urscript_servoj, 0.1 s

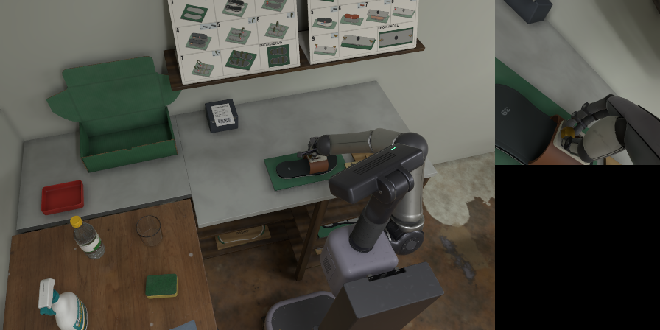R joints 159 3 25 116 -70 -33 92, 490 -48 93, -1 1 -100, 97 -25 -1, 10, tips 12 28 104, 20 51 105, 5 51 105, -9 36 46. Torso joints 725. Base. Camera -339 448 1274, 57 -17 -80, -26 -97 2
servoj([2.7695, 0.0450, 0.4412, 2.0160, -1.2182, -0.5724, 1.5981])
rq_move(222)
set_thumb([0.012, 0.028, 0.104])
set_index([0.020, 0.051, 0.105])
set_middle([0.005, 0.051, 0.105])
set_ring([-0.009, 0.036, 0.046])
set_torso([0.725])
set_base([0.000, 0.000, 0.0000])

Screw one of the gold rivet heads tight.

servoj([2.7059, -0.1570, 0.4624, 1.8153, -0.9133, -0.9380, 1.9395])
rq_move(255)
set_thumb([0.015, 0.037, 0.101])
set_index([0.019, 0.046, 0.103])
set_middle([0.005, 0.046, 0.103])
set_ring([-0.009, 0.036, 0.047])
